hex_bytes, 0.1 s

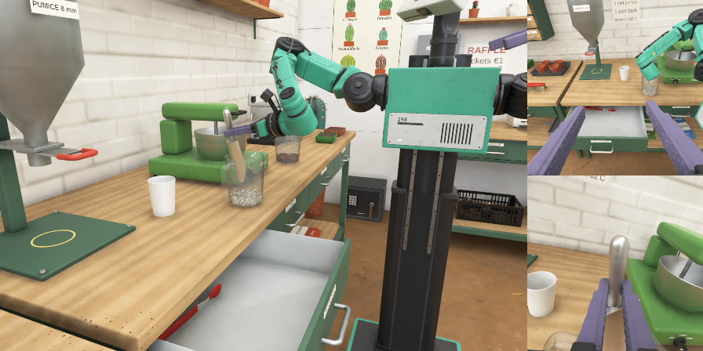R -95 169 1045, -84 21 50, 48 -13 87, 16. L 413 -44 665, -89 35 29, 30 -3 95, 80. Camera 1246, 0 28 96, 100 0 0

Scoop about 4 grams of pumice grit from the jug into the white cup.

7828138047DF84685DFFF800800800800800800000
